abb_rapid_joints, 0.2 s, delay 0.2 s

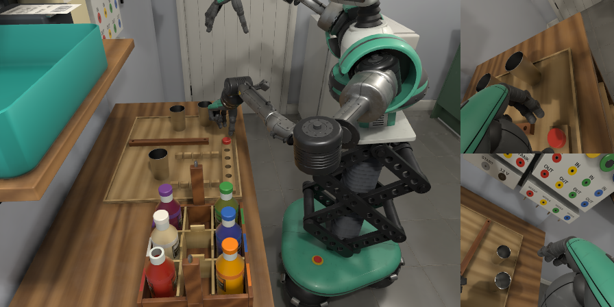R joints 126 25 -76 100 -99 100 -107, 484 -4 371, 0 0 -100, 100 0 0, 96, tips 15 -12 123, 21 106 124, 4 106 125, -13 107 122, -28 104 102. L joints 80 62 -76 122 75 -54 7, 469 114 80, 0 0 -100, -61 79 0, 42, tips 15 -18 124, 24 -75 125, 6 -75 126, -10 -40 66, -21 -39 59. Torso joints 192. Base. Camera 299 1026 641, 14 -80 -58, -99 -17 0
T_ROB_R: MoveAbsJ [125.9,25.1,-76.2,99.8,-99.3,100.2,-107.4], vmax, fine, tool0;
T_ROB_R: g_MoveTo 96.0;
T_ROB_R: Set_thumb [14.9,-12.0,123.1];
T_ROB_R: Set_index [21.1,105.6,124.2];
T_ROB_R: Set_middle [3.9,106.3,125.3];
T_ROB_R: Set_ring [-12.5,106.7,121.6];
T_ROB_R: Set_little [-28.1,104.4,102.2];
T_ROB_L: MoveAbsJ [79.6,62.5,-75.5,121.6,75.1,-54.4,6.8], vmax, fine, tool0;
T_ROB_L: g_MoveTo 41.6;
T_ROB_L: Set_thumb [15.2,-18.2,124.2];
T_ROB_L: Set_index [23.5,-74.9,125.4];
T_ROB_L: Set_middle [6.4,-74.8,125.5];
T_ROB_L: Set_ring [-9.9,-40.3,65.8];
T_ROB_L: Set_little [-21.1,-39.3,59.3];
Set_torso [192.0];
Set_base [0.0,0.0,0.0];

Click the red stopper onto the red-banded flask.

T_ROB_L: MoveAbsJ [76.1,61.8,-77.3,120.1,71.3,-50.9,6.5], vmax, fine, tool0;
T_ROB_L: g_MoveTo 31.9;
T_ROB_L: Set_thumb [15.3,-26.8,123.4];
T_ROB_L: Set_index [23.5,-70.2,125.2];
T_ROB_L: Set_middle [6.4,-69.6,124.7];
T_ROB_L: Set_ring [-9.9,-40.3,64.1];
T_ROB_L: Set_little [-21.3,-39.3,58.5];
Set_base [0.1,0.0,0.0];
